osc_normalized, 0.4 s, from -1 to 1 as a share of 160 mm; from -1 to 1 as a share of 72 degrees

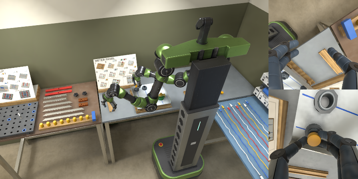R 443 327 108, 0 0 -100, -93 -36 0, 21, tips 0 -19 144, 12 19 146, -12 18 146. L 152 636 200, 0 0 -100, 67 74 0, 64, tips 0 41 145, 12 -40 146, -12 -40 146. Base. Camera -975 705 1423, 71 -18 -68, -26 -97 -2

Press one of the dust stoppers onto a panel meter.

[0.000, 0.001, -0.029, 0.000, 0.000, 0.000, 0.90, 0.000, 0.000, 0.000, 0.000, 0.000, 0.000, 0.000, 0.000, 0.000, 0.000, 0.000, 0.000, 0.000, 0.000, 0.000, -0.01, 0.000, 0.000, 0.000, 0.000, 0.000, 0.000, 0.000, 0.000, 0.000, 0.000, 0.000, 0.000]
